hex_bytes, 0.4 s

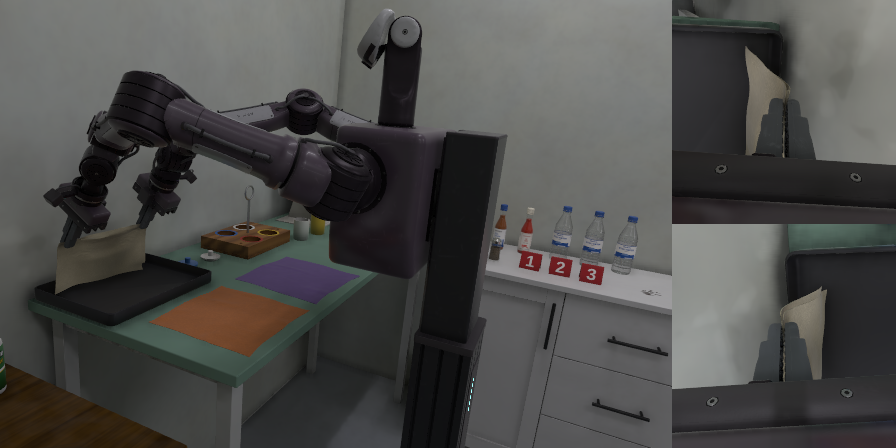R -465 353 1228, -45 87 22, 78 50 -37, 2. L -554 352 1036, -45 87 21, -79 -50 36, 2. Base. Camera 489, 2 25 97, 100 -8 0

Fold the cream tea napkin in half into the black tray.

806938845800800800FFF8016C2848800800800FFF800800800
